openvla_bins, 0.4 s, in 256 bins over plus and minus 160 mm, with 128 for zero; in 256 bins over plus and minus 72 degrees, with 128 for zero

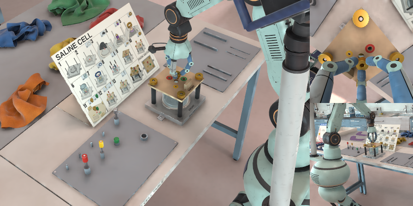R 79 -110 1459, 0 71 70, 36 -66 66, 20, tips 0 -16 147, 16 10 146, -17 10 147. Base. Camera 1100, -1 -71 -70

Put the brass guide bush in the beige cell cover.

128 130 131 128 128 128 9 128 128 128 128 128 128 128 128 128 128 128 128
